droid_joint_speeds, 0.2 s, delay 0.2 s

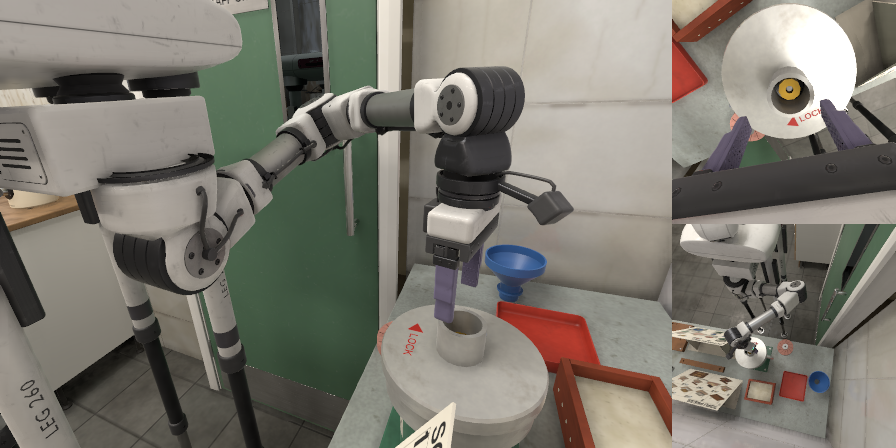R joints -88 106 72 126 66 94 151, 573 122 266, 0 -1 -100, -23 -97 1, 80. Torso joints 655. Base. Camera 595 -263 513, -40 83 -38, 91 42 -5

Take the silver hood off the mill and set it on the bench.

[0.01, 0.00, 0.00, 0.00, 0.00, 0.00, 0.01, 0.28, 0.000, 0.000, 0.000, 0.00]
